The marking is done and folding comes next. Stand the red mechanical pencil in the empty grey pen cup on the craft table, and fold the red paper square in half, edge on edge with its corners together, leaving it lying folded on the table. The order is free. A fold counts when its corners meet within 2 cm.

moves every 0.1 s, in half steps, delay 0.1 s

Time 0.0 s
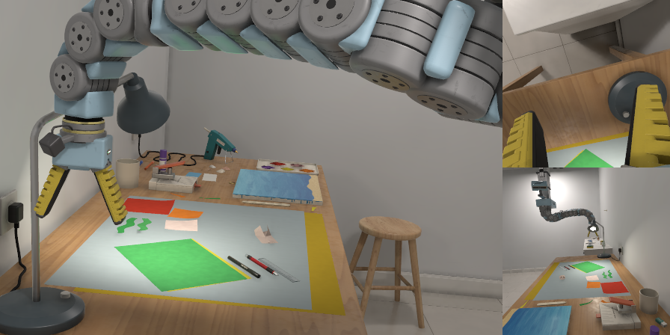C512 R438580502500600500400500506092e484497472

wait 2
R500502500e500496502
Re499492504
Re497490504
Re497486504
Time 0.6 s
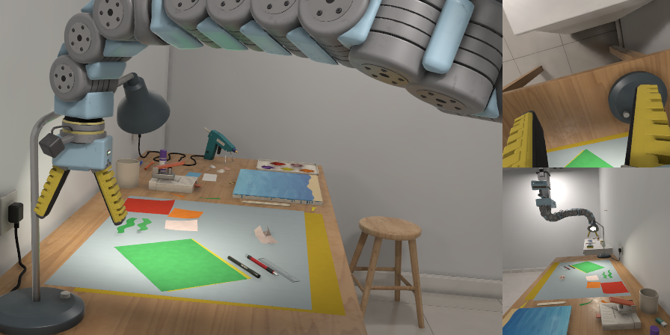C512 R438580502500600500400500506092e483496473

Re497482506
Re497482507
Re497482507
Re497482506
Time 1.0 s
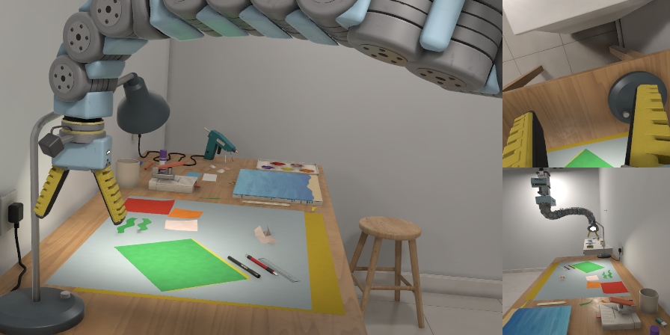C512 R437580502500600500400500506092e482493474

Re497480507
Re497480507
Re497484506
Re497488504
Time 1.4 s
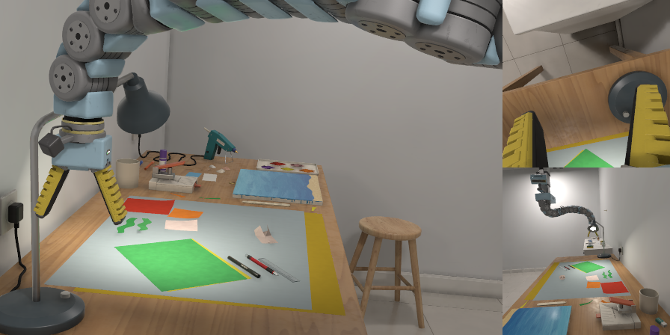C512 R437580502500600500400500506092e481488476

R502498498
R500496500e499490504
hold
hold
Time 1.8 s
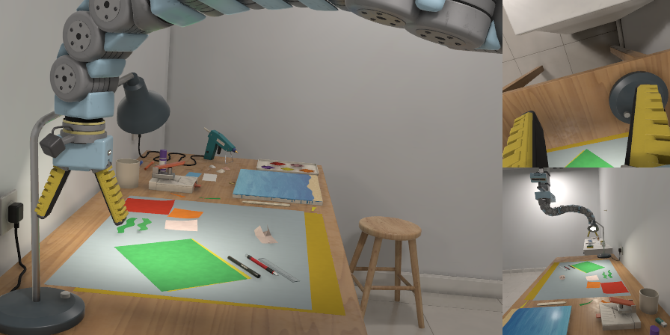C512 R438580501500600500400500506092e481487476

hold
hold
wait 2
R500500500
Re502518488
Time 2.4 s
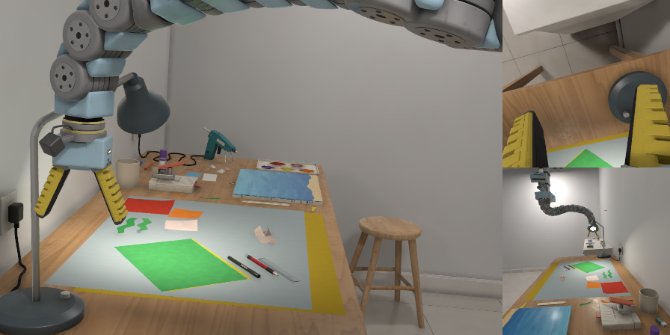C512 R438580502500600500400500506092e481486477

Re505524483
Re505526485
Re507524485
Re504524489
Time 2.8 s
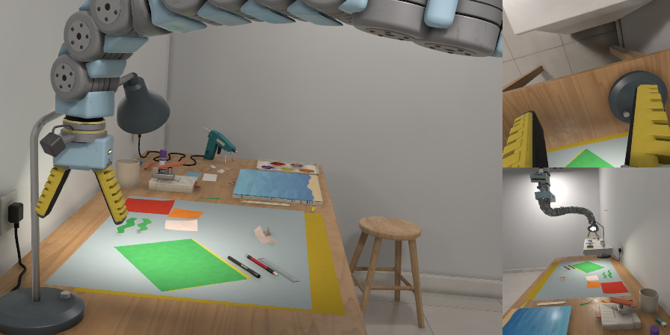C512 R438580502500600500400500506092e482491474

hold
hold
hold
R500500502
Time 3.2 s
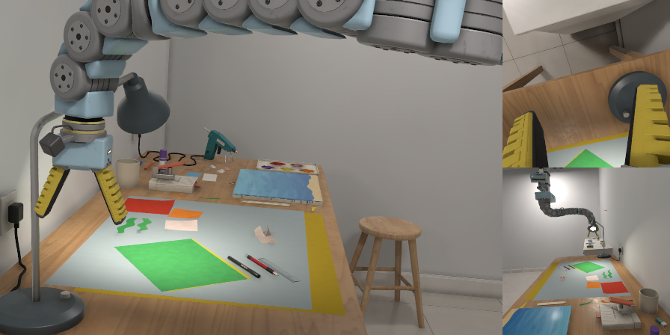C512 R438580502500600500400500505092e482494472

hold
Re520568494
Re523578494
Re522572500
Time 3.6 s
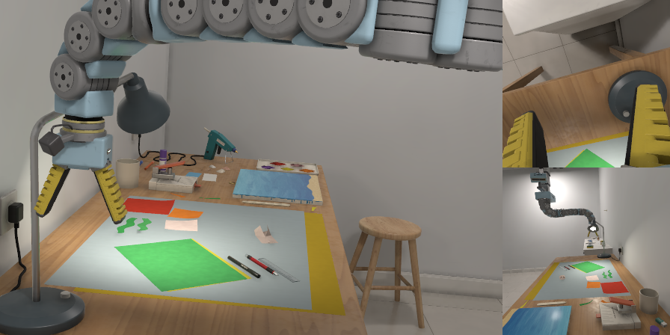C512 R438580502500600500400500507092e483496472

Re517554505
R501504496e513534509
Re512524512
Re510522514
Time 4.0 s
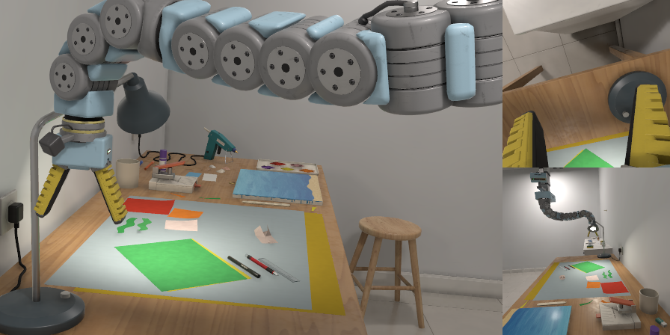C512 R438580502500600500400500506092e486507473

Re510520514
Re511522516
Re509520518
Re507518518
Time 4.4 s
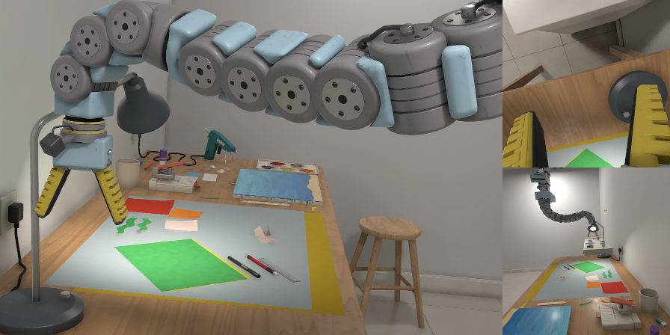C512 R438580502500600500400500506092e489512476

Re508520520
Re508518520
Re506516522
Re506516522
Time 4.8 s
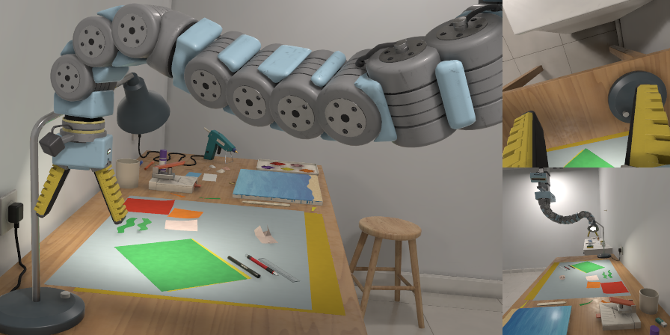C512 R437580502500600500400500505092e490516480

Re504516521
Re505516519
Re505514519
Re503514519
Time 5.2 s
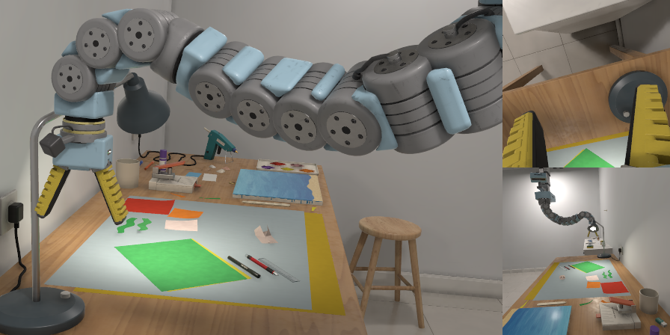C512 R438580502500600500400500506092e491520484

R514502511500498500500
R538508527500496500500
R565514545498492500500
R580514560498490500500
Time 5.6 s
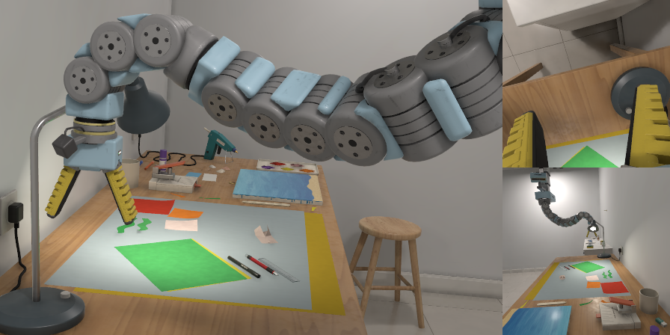C512 R443581505500600501400500503092e496523490

R587516565500490500500
R588518563498488500500
R588516563498488500500
R587516565498488500500
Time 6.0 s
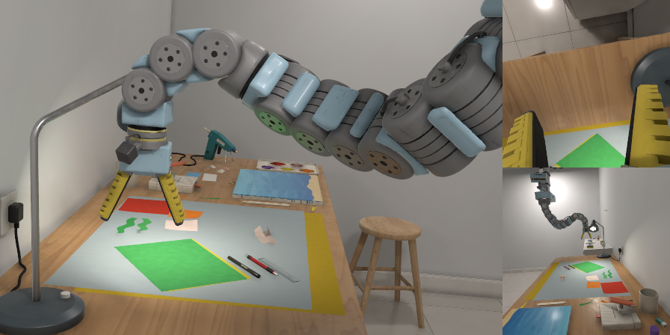C512 R462584519500600501400500494092e515527509

R589514566498490500500
R590516564498490498500
R590516564498488498500
R587516565498488500500
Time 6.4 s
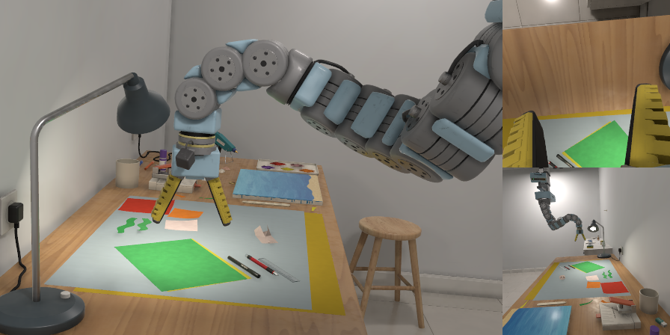C512 R481587533500600500401500486092e535529523

R589516566500488500500
R588516563500490500500
R586516563500490500500
R582514562500490500500
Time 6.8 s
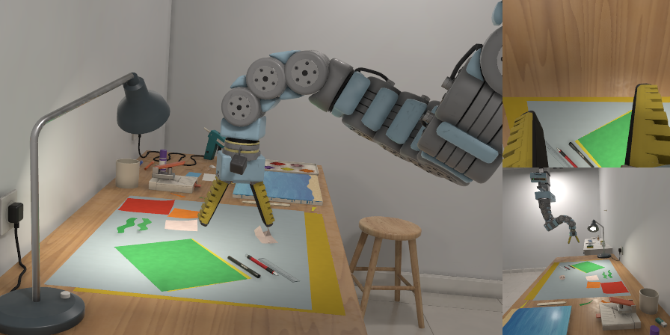C512 R503592549500600500403500476092e558532533

R568512550500492500500
R550510536500494500500
R531506520500496498500
R513502509500498498500
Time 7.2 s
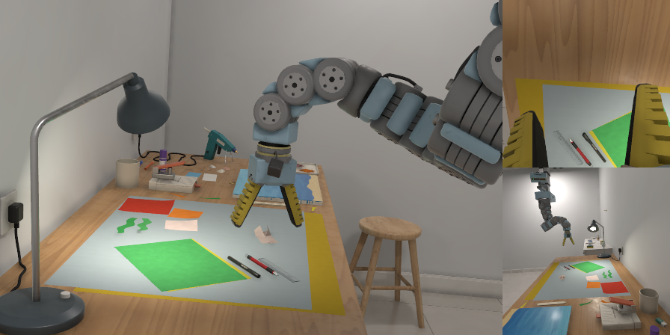C512 R515594557500600500404500472092e567533536

Re494530501
hold
hold
hold
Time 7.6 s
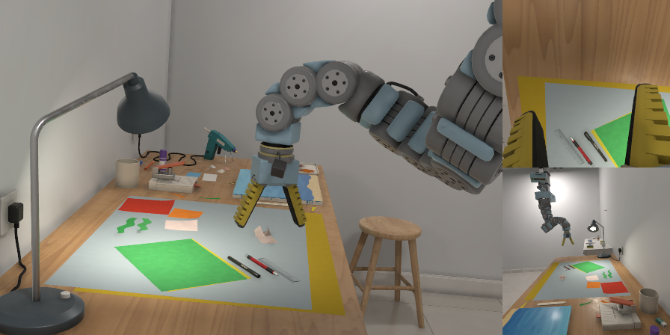C512 R515594558500600500404500471092e567537536

B504500500
B514500500
B527500500
B540500500
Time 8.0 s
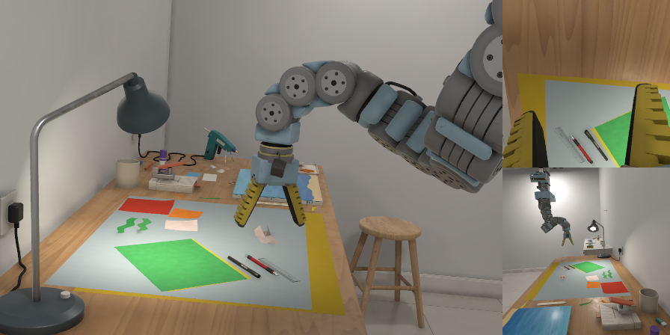C512 R515594561500600500404500471092e567537538

B550500500
B557500499
B561500499
B562500500
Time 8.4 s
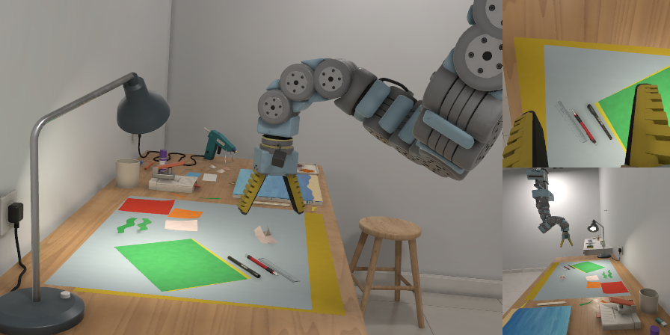C512 R517594587500600500404500472092e569537566

B559500500
B553500500
B544500500
B533500500
